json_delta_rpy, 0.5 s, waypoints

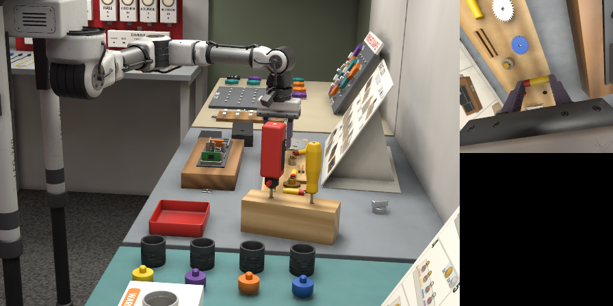R 707 246 923, 1 2 -100, -99 15 -1, 47. Base. Camera 719 -1506 1405, -8 96 -28, 100 9 2

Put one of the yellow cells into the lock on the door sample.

{"arm": {"position": {"x": -108.6, "y": 19.3, "z": 24.6}, "rotation": {"roll": -0.4, "pitch": 0.2, "yaw": 5.8}, "grip": 0.34}, "base": {"forward": -0.1, "left": 0.0, "turn_left": 0.0}}
